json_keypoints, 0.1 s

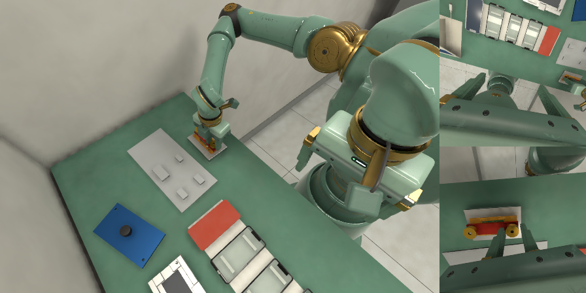R 365 -406 55, 0 0 -100, -9 100 0, 32. L 409 -52 326, 0 0 -100, 0 -100 0, 110. Base. Camera 629 -62 657, -37 -44 -82, -72 69 -5
{"right": {"points": [365.4, -405.5, 174.6, 367.6, -431.9, 54.7, 362.7, -380.0, 54.5]}, "left": {"points": [409.2, -51.7, 446.0, 409.1, -116.6, 326.0, 409.0, 13.4, 326.1]}, "base": [0.0, 0.0, 0.000]}

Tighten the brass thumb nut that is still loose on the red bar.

{"right": {"points": [365.5, -405.5, 174.6, 379.3, -428.0, 54.7, 351.5, -384.0, 54.6]}, "left": {"points": [409.2, -51.7, 446.0, 409.2, -116.6, 325.9, 409.1, 13.4, 326.0]}}
